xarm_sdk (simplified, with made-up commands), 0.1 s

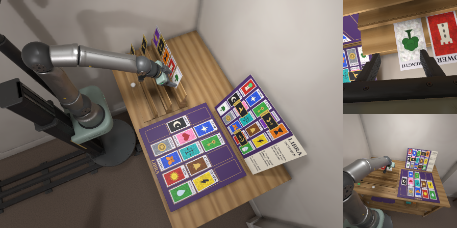R 530 -90 1007, 61 -3 -79, 12 99 6, 72. Camera 301 -595 1860, 16 35 -92, 91 -41 0
arm.set_servo_cartesian([529.9, -89.9, 1006.6, 175.8, 37.5, 170.3])
arm.set_gripper_position(555)

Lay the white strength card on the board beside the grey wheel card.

arm.set_servo_cartesian([546.9, -69.8, 1006.7, 179.3, 37.6, 177.4])
